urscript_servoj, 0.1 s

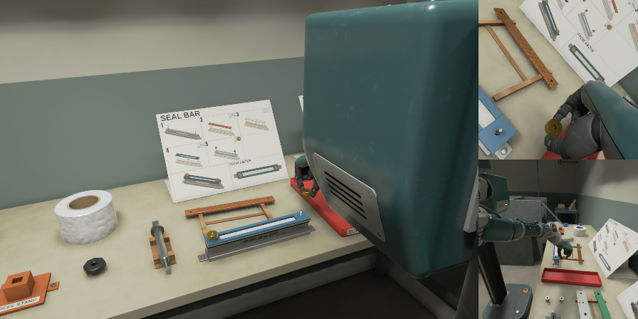R joints 69 55 -96 110 40 -46 54, 522 -128 90, -1 2 -100, 93 36 0, 11, tips 15 28 125, 15 63 126, 7 45 63, -10 43 56, -22 41 51. Torso joints 764. Camera -214 289 526, 89 -27 -37, -31 -95 -5
servoj([1.2051, 0.9577, -1.6754, 1.9270, 0.6974, -0.8033, 0.9503])
rq_move(225)
set_thumb([0.015, 0.028, 0.125])
set_index([0.015, 0.063, 0.126])
set_middle([0.007, 0.045, 0.063])
set_ring([-0.010, 0.043, 0.056])
set_little([-0.022, 0.041, 0.051])
set_torso([0.764])

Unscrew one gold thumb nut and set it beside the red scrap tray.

servoj([1.1457, 0.9273, -1.6719, 1.8499, 0.6387, -0.7718, 0.9800])
rq_move(255)
set_thumb([0.016, 0.037, 0.122])
set_index([0.017, 0.053, 0.123])
set_middle([0.006, 0.045, 0.063])
set_ring([-0.010, 0.042, 0.056])
set_little([-0.021, 0.041, 0.052])
